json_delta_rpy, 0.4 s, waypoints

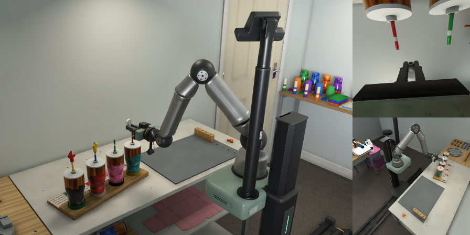R 544 309 302, 99 16 -3, -16 99 2, 15. Base. Camera -760 1164 986, 69 -61 -38, -66 -76 2

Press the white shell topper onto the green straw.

{"arm": {"position": {"x": 4.4, "y": 31.9, "z": -14.6}, "rotation": {"roll": -0.6, "pitch": -1.9, "yaw": 2.3}, "grip": 0.00}, "base": {"forward": 0.0, "left": 0.1, "turn_left": 0.0}}
